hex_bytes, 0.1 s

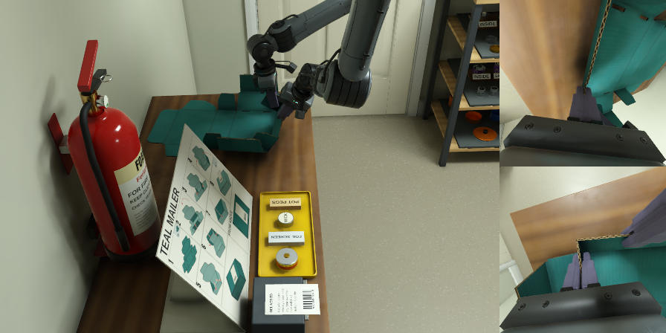R 14 982 1456, 17 98 3, -9 5 -99, 6. L 38 974 1372, -44 84 32, -85 -50 15, 2. Base. Camera 1025, -4 65 76, 100 7 0

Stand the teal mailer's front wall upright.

7F87FD80380E8088009D3800800800800800800FFF800800800
